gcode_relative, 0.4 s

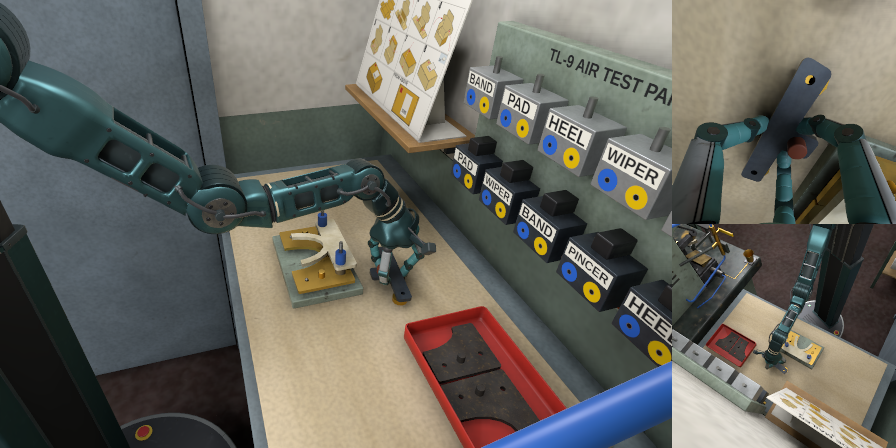R 595 237 34, 0 0 -100, -98 -20 0, 36, tips 0 -28 151, 20 12 150, -23 13 151. Base. Camera 519 -482 655, -5 82 -57, 100 7 1

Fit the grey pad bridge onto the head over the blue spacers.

G91 G1 X-7.6 Y3.2 Z48.4 A0.0 B0.0 C0.0 S20.5
